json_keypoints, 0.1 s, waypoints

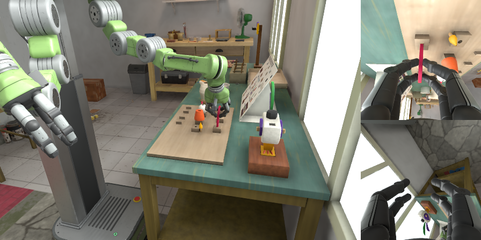R 410 -551 274, 57 -2 -82, -69 53 -49, 44, tips 19 -30 147, 18 30 146, -18 30 146, -18 -30 147. L 621 78 98, 1 51 -86, -100 0 -1, 2, tips 19 8 146, 18 -9 146, -18 -10 146, -18 7 146. Base. Camera 742 -859 490, -27 87 -41, 96 28 -4
{"right": {"points": [341.5, -548.7, 372.6, 431.8, -567.8, 289.5, 387.6, -534.2, 258.2], "thumb": [18.7, -30.1, 147.0], "index": [18.4, 29.7, 146.5], "middle": [-18.4, 30.1, 146.5], "ring": [-18.4, -30.1, 146.8]}, "left": {"points": [620.3, 16.8, 200.4, 610.5, 78.5, 97.4, 632.0, 78.4, 97.6], "thumb": [18.5, 8.3, 146.0], "index": [18.4, -9.3, 146.2], "middle": [-18.4, -10.2, 146.1], "ring": [-18.4, 7.3, 146.5]}, "base": [0.0, 0.0, 0.000]}

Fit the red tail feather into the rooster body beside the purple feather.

{"right": {"points": [341.9, -549.5, 373.1, 432.1, -567.7, 289.7, 387.2, -533.8, 258.5], "thumb": [18.7, -30.3, 147.0], "index": [18.4, 30.1, 146.5], "middle": [-18.4, 29.7, 146.7], "ring": [-18.4, -30.5, 146.6]}, "left": {"points": [619.9, 16.2, 201.7, 611.0, 77.5, 98.4, 631.0, 77.5, 98.7], "thumb": [18.5, -24.4, 122.8], "index": [18.4, 35.9, 108.9], "middle": [-18.4, 35.7, 109.5], "ring": [-18.4, -38.4, 107.6]}, "base": [0.8, -0.4, 0.000]}
